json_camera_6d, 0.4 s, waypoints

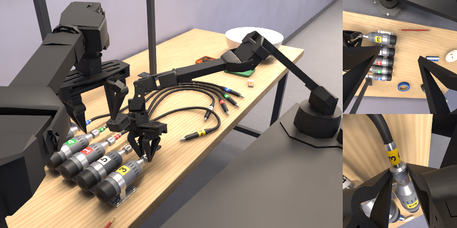R -74 125 874, 6 98 18, 78 7 -62, 24. L -145 13 607, -3 86 51, -66 36 -66, 66. Camera 613, 0 -85 -53
{"right": {"position": [-0.074, 0.125, 0.874], "rotation": [0.622, -0.176, 0.763, 0.781, 0.069, -0.621], "gripper": 0.024}, "left": {"position": [-0.145, 0.013, 0.607], "rotation": [0.748, 0.355, -0.561, -0.663, 0.360, -0.656], "gripper": 0.066}}

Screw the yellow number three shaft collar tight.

{"right": {"position": [-0.075, 0.125, 0.875], "rotation": [0.662, -0.166, 0.731, 0.725, -0.103, -0.680], "gripper": 0.019}, "left": {"position": [-0.145, 0.013, 0.607], "rotation": [0.748, 0.355, -0.560, -0.663, 0.361, -0.656], "gripper": 0.066}}
